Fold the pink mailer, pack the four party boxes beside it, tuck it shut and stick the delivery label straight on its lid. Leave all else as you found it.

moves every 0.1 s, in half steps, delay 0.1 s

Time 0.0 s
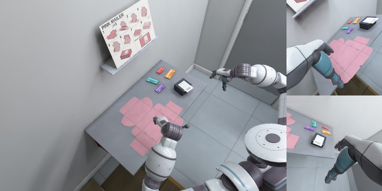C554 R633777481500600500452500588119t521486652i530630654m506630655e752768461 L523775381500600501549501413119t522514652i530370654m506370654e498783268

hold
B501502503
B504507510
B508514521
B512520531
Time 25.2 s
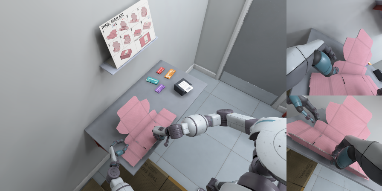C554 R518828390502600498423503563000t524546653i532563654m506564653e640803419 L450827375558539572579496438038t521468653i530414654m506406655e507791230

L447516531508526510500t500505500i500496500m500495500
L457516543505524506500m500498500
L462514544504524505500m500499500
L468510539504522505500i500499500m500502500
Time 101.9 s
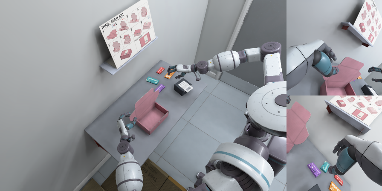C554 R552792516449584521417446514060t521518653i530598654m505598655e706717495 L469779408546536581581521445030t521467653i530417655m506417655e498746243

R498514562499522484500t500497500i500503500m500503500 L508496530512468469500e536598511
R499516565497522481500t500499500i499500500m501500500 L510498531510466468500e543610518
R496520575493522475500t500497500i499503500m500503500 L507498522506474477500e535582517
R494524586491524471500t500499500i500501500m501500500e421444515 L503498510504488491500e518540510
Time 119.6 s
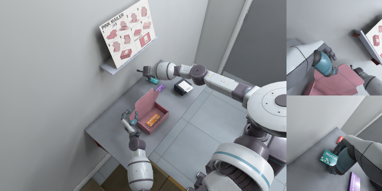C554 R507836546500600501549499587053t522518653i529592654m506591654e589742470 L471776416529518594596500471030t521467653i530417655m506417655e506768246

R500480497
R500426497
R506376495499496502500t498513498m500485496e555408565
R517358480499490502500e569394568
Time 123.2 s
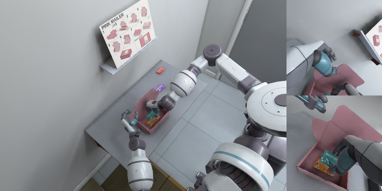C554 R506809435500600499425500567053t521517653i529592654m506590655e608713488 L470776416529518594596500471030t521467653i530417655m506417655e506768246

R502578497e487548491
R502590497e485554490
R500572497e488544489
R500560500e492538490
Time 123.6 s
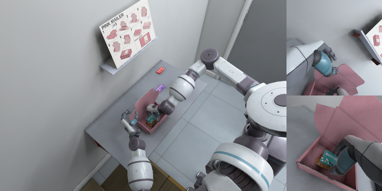C554 R506824434500600500425501567053t521517653i529592654m506590655e606721487 L470776416529518594596500471030t521467653i530417655m506417655e506769246

R501550498t498511499m501490497e494532491
R500528500t499504500i501500500m500497499
Rt500499500i500501500m500501500
R500500500
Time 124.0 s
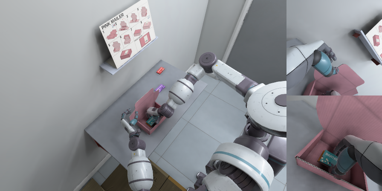C554 R506833434500600500425500567055t520517653i530592654m506591656e605727485 L470776416529518594596500471030t521467653i530417655m506417655e506768246

Rt500499500i499501500
Ri500502500m500501500
Rt500497500i500504500m500503500
Rt500496500i500505500m500506499
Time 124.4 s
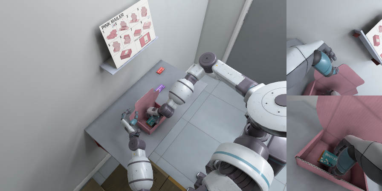C554 R506833434500600500425500567058t520515653i529594654m506592656e605727485 L470776416529518594596500471030t521467653i530417655m506417655e506768246

Rt501498500i500504500m500507499
Rt501501500
Rt501503500m500502500
Rt500504500
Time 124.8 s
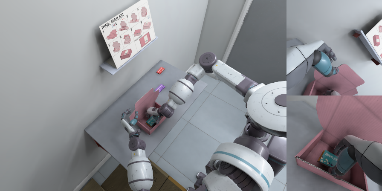C554 R506833434500600500425500567065t521514653i529598654m506600655e605727485 L470776416529518594596500471030t521467653i530417655m506417655e506768246

hold
Rt500502500
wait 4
R502500501
hold
hold
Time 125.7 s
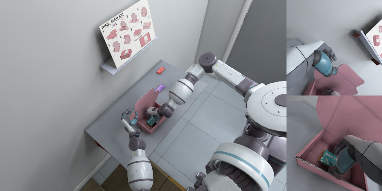C554 R506833434500600500425500567063t521516653i529598654m506600655e605727485 L470776416529518594596500471030t521467653i530417655m506417655e506768246

hold
R500450500
R504402501e514438515
R514378512e525420520
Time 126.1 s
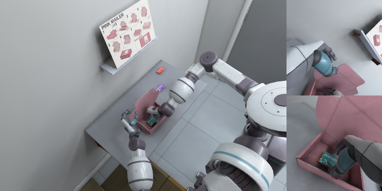C554 R506826434500600500425500566062t521516653i529598654m506600655e606726486 L470777416529518594596500471030t521467653i530417655m506417655e506768246

R530392523t500499500i501502500m500501500e543428525
R558424553e577446540
R584456583i500502500e613464548
R599482599t500499500m500501500e634480550
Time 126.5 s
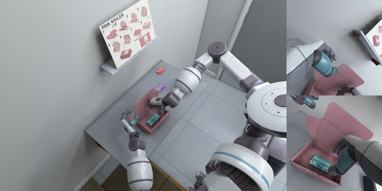C554 R515806442500600500425500567064t521516653i530600654m506600655e616711492 L470776415529517594596500471030t521467653i530417655m506417655e506768246

R601486603500500500500t500498500i500501500m500501500e642482541
R601494600i500501500m500502500e644488532
R591492600i500501500e640490523
R570496610t500498500i500502500m500502500e623494513
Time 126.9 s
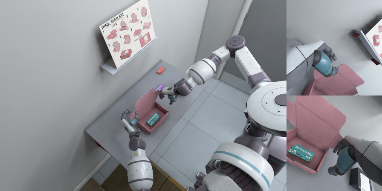C554 R537804463499600500425500566067t521514653i530601654m506602655e647707501 L471776416529518594596501471030t521467653i530417655m506417655e506768246

R540500621t500499500e597494504
R499502624500498500500t500498500i500502500m500502500e549492500
R462506620e500494500
R439510611501498498500i500502500e466498500
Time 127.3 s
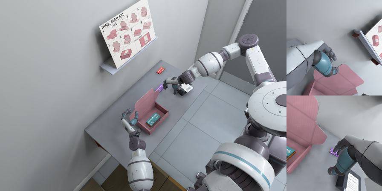C554 R543804489500600499424500566070t521513653i530603654m506604655e667706502 L471776416529518594596501471030t521467653i530417655m506417655e506768246

R427506608t500499500m500501500e450498499
R425504604t500498500m500501500e442500496
R432508594i500501500e440506495 L501502498
R456502559t500499500e462504495
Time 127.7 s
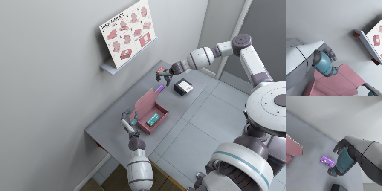C554 R531805509501600499424501565073t521512653i530604654m506604655e657705502 L470777416529518594596500471030t521467653i530417655m506417655e506768246

R485502521e487504498
Re502502501
hold
hold
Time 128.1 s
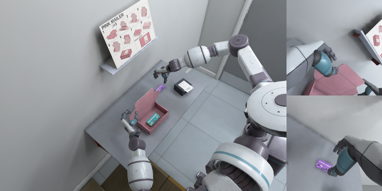C554 R526806517500600500424501565074t521511653i530605654m506605655e652706501 L470777416529518594596500471030t521467653i530417655m506417655e506768246

R495538504500498500500
R494578505500498500500e480538498
R497596505e475546497
R494580505t500501500i500499500m500499500e478542497
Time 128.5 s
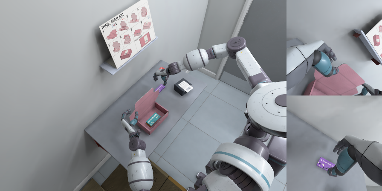C554 R525814518501600500424501564074t521511653i530605654m506605655e650710501 L471777415529518594596500471030t521467653i530417655m506417655e506768246

R498572503e481540496
R501566498i500498500e483538496
R500558500t500503500i500498500m500499500e486534495
R500554500t501506499i500495500m500498499e488532496
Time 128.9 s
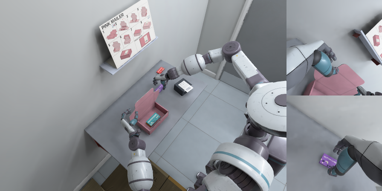C554 R524831518500600500423500564072t521511653i530604654m506604655e645718500 L470776416529518594596501471030t521467653i530417655m506417655e506768246

R500536500t501500500i500499500m500499500
R500512500t500499500i500501500
Rt500501500i500498500m500499500
R501502498t500505500i500495500m500495500
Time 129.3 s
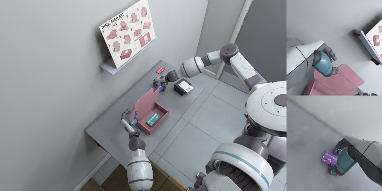C554 R524837519500600500423500564068t522514653i530602654m506603654e644723500 L470776416529518594596500471030t521467653i530417655m506417655e506768246

hold
Rt500505500i500495500m500495500
Rt500504500i500495500m500495500
Rt500504500i500495500m500495500
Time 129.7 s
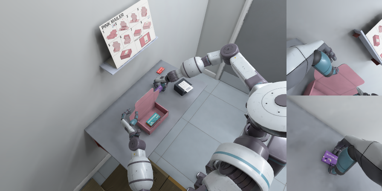C554 R525837518500600500423500564059t522518653i530596654m506597654e644723500 L470776416529518594596500471030t521467653i530417655m506417655e506768246

Rt500504500i500496500m500495500
Rt500504500i500496500m500495500
Rt500505500i500496500m500495500
Rt500505500i500496500m500495500
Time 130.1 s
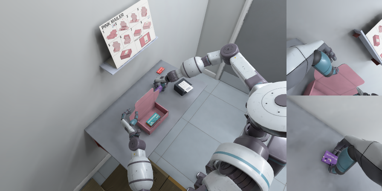C554 R525837518500600500423500564050t521520653i530590654m506591654e643723500 L470776415529518594596500471030t521467653i530417655m506417655e506768246

Rt500501500i500496500m500495500
Rt500504500i500499500m500500499
Rt500510499i500496499m500499499
Rt501515498i500494499m500498499
Rt501515497i500493498m500496499
Rt501516497i500491498m500494499
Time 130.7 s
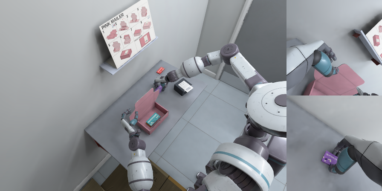C554 R525837518500600500423500564046t521522653i530588654m506589654e643723500 L470776416529518594596500471030t521467653i530417655m506417655e506768246

Rt501515498i500490498
hold
hold
R500444500
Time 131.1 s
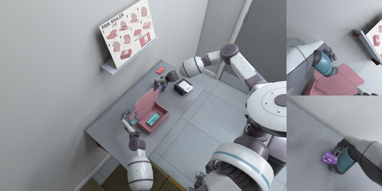C554 R524837518500600500423500564045t522523653i530588654m506588654e643723500 L470776416529518594596500471030t521467653i530417655m506417655e506768246

R501388498e530436509
R509358487e541418507
R527372465e550428506
R546394437e564446506
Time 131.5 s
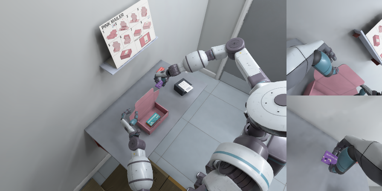C554 R525818517500600500424500564045t522523653i530588654m506588654e649712501 L470776416529518594596500471030t521467653i530417655m506417655e506768246

R564426408498502499500e568464504
R576464387e567484503
R579490377e553498501
R560510366498502496500e516508501
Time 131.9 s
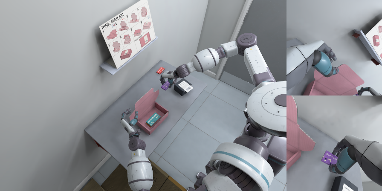C554 R539801496499600501424499565045t522523653i530588654m506588654e664704502 L470776416529517594596500471030t521467653i530417655m506417655e506768246

R525514364e471510499
R477516372e421510498
R439516384e384510492
R416520397e365514484
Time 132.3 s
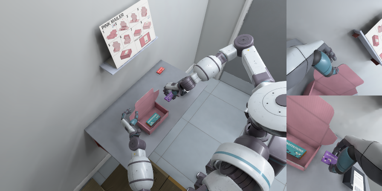C554 R541804468500600500425500566045t522523653i530588654m506588654e660706502 L471776416529518594596501471030t521467653i530417655m506417655e506768246

R406512407e363510472
R407514410e366514465
R409514410500502500500e371518458
R408514411e377520453
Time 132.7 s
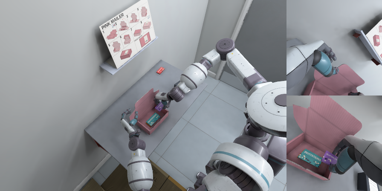C554 R523807451501600500425501566045t522523653i530588654m506588654e630709497 L470777416529518594596500471030t521467653i530417655m506417655e506768246

R412512416e391520450
R445510447e435514467
Re481504489
hold
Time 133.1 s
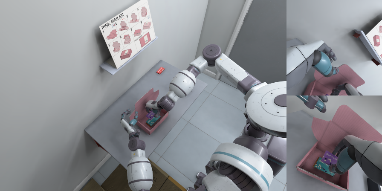C554 R505810434501600500426501567045t522523653i530588654m506588654e608713487 L470777415529517594596500471030t521467653i530417655m506417655e506768246

hold
R502500501499500502500
hold
R498520499
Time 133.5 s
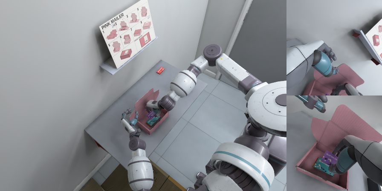C554 R506810435500600500426500567045t522523653i530588654m506588654e608713488 L471776416529518594596500471030t521467653i530417655m506417655e506768246

R504554498e494530498
R508574499e492544494
R506570499e492542494
R502556501e495534494
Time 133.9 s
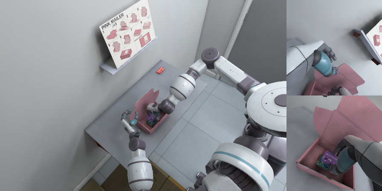C554 R507821434501600500426501567045t522523653i530588654m506588654e607719487 L470777416529518594596500471030t521467653i530417655m506417655e506769246

R500552500e495532494
R500536500t500508499i500496499m500497499
Rt500501500i500499500m500499500
Rt500499500i500501500m500501500
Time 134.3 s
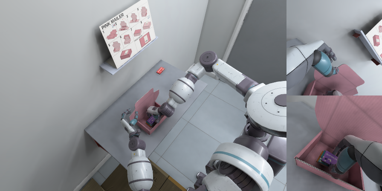C554 R507830434500600500426500567045t521523653i530588654m506588654e606725486 L470776416529518594596500471030t521467653i530417655m506417655e506768246

hold
R500502500t500499500i500501500m500501500
Ri500501500m500501500
Rt500496500i500506500m500506500
Rt500495500i500507500m500507500
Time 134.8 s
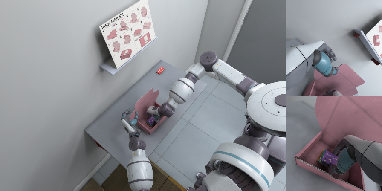C554 R507830435500600500426500567049t521520654i530590654m505590655e606726486 L470776416529518594596500471030t521467653i530417655m506417655e506768246

Rt500498500
Rt500501500
hold
Rt500502500
hold
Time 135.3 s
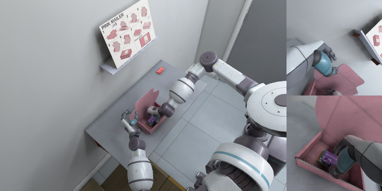C554 R507830435500600500426500567058t521519653i530597654m505597655e606726486 L470776416529518594596500471030t521467653i530417655m506417655e506768246

hold
R500446500
R506394502e519434515
R527378521e542416527
R552400541t500499500i500501500m500501500e571430538
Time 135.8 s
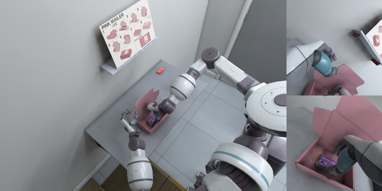C554 R508816435499600500426500567057t521519654i530597654m505597655e608719487 L470776416529517594596501471030t521467653i530417655m506417655e506768246

R580440573e608454549
R598470598500498500500t500498500i500502500m500501500e635470551
R608492607m500501500e650482547
R608492607498498499500m500501500e657488537
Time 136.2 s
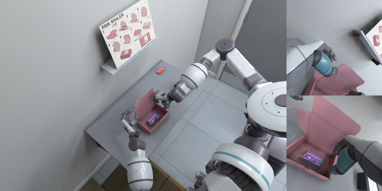C554 R526805452499600500425499566060t521518653i530598654m505598655e629708497 L470777415529518594596500471030t521467653i530417655m506417655e506768246

R600490609500498497500t500498500i500501500m500502500e655488526
R586492614501498498500i500501500e645490513
R559498625500496500500i500502500m500502500e617492504
R531498634t500499500e584492498
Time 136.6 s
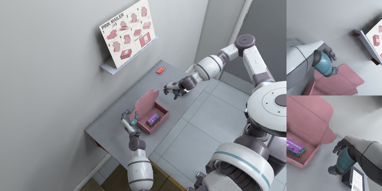C554 R546803475500600500424500565063t521516653i530599654m505600655e662706502 L471776415529518594596500471030t521467653i530417655m506417655e506768246

R502504636500498497500e543496498
R478502636500498500500t500499500i500501500e510494500
R468506634500496500500e487496501
R466504632t500499500i500501500m500501500e476496500
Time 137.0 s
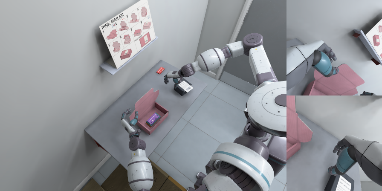C554 R547804505500600499422501563065t521516654i530601654m505601655e674705502 L471777416529518594596500471030t521467653i530417655m506417655e506768246

R464500631502498501500e466496500
R467504631502498501500t500499500i500501500e456500501
R465508630502498501500e448508500
R463502633503498502500t500499500m500501500e442512499
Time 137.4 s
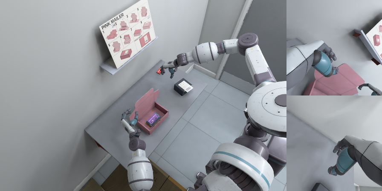C554 R541805530501600499421502561066t521515654i530601654m505601655e666704502 L471777415529518594596500471030t521467653i530417655m506417655e506768246

R464508631502498501500e436522497
R464508631502498501500t500499500i500501500e429536497
R466506625503498502500e427548493
R469504617503498502500e423558488
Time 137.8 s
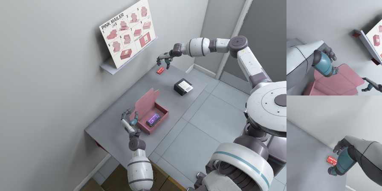C554 R533805562501600499419501559068t521514654i530602654m505602655e652709502 L470777416529518594596500471030t521467653i530417655m506417655e506769246

R478502580e440542488
R491510530
R496504502503500500500
R500498497
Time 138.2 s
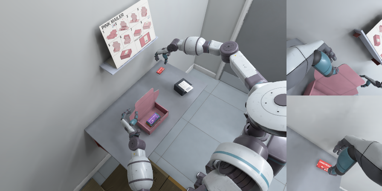C554 R529806576500600499419501558068t521514654i530603654m505602655e640718500 L470777416529518594596500471030t521467653i530417655m506417655e506768246

hold
hold
hold
hold
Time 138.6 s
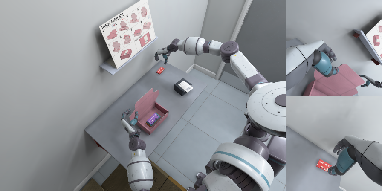C554 R530806576500600500419500558068t521514654i530603654m505602655e640717499 L470776416529518594596500471030t521467653i530417655m506417655e506768246

R498502499
hold
hold
hold
R496538502500498500500
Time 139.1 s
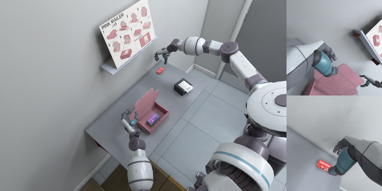C554 R529806576500600500419500558068t521514654i530603654m505602655e640718499 L470776416529518594596500471030t521467653i530417655m506417655e506768246

R493576503
R493596503500498500500
R492582504i500499500e470552487
R496570502t500501500m500499500e471544485
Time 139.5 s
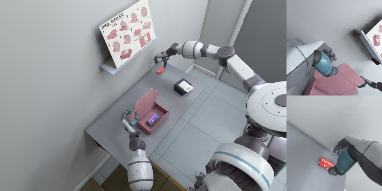C554 R528819576500600499418501557068t521514654i530603654m505602655e636727498 L470777416529518594596500471030t521467653i530417655m506417655e506769246

R498564499i500498500e476542486
R501558498t500503500i500498500
R501556498t500501500i500499500
R500534503
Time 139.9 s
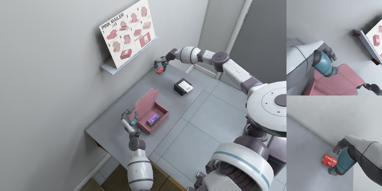C554 R528832576500600499418500557067t521514654i530601654m505602655e630736495 L470776416529518594596500471030t521467653i530417655m506417655e506768246

R499512502
hold
Rt500501500i500498500m500498500
Rt500504500i500495500m500495500
